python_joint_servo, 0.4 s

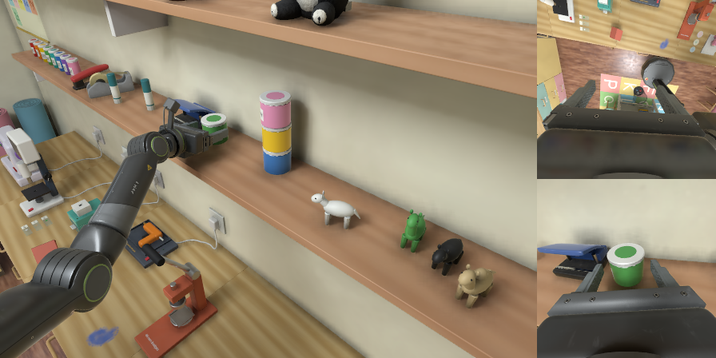R joints 72 -12 43 -21 -36 25, 856 66 601, 95 19 -23, 20 -98 -1, 85. L joints -5 136 72 136 -98 -14, 397 564 770, 0 0 -100, 0 -100 0, 110. Torso joints 916. Camera 320 -597 1034, 62 53 -58, 64 -77 -3
right.servo_j([1.250, -0.209, 0.746, -0.360, -0.636, 0.442])
right.gripper.move(0.085)
left.servo_j([-0.094, 2.378, 1.251, 2.373, -1.708, -0.245])
left.gripper.move(0.110)
torso.move(0.916)

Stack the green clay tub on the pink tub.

right.servo_j([1.391, -0.185, 0.436, -0.428, -0.471, 0.598])
left.servo_j([-0.091, 2.377, 1.252, 2.372, -1.710, -0.244])
